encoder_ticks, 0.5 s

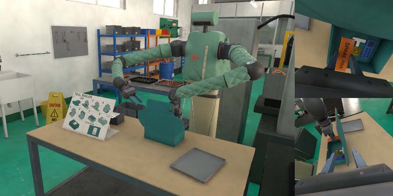R joints 65 59 -79 100 128 -51 -70, 765 -230 267, 1 83 -56, 100 -4 -4, 50. L joints 84 27 -112 104 78 -68 78, 690 9 130, 0 1 -100, -5 -100 -1, 35. Torso joints 853. Base. Camera 2021 573 745, -83 -48 -29, -51 86 2
2786,2723,1144,3181,3506,1467,1252,50,3007,2356,777,3232,2931,1273,2933,35,853,0,0,2048

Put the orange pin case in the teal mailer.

2785,2722,1144,3181,3507,1468,1251,50,2939,2325,749,3160,2877,1327,2928,25,854,0,0,2048
